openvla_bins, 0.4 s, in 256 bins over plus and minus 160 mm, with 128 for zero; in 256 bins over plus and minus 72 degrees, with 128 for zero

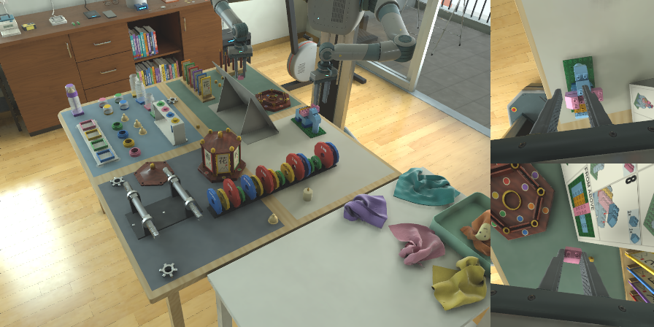R -27 -494 2333, 0 77 63, -99 10 -13, 31. L 370 -307 2055, 0 77 63, -89 28 -35, 41. Base. Camera 2024, 0 -77 -64

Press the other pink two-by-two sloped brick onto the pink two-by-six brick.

203 155 78 128 91 98 1 214 111 135 128 128 128 81 128 128 128
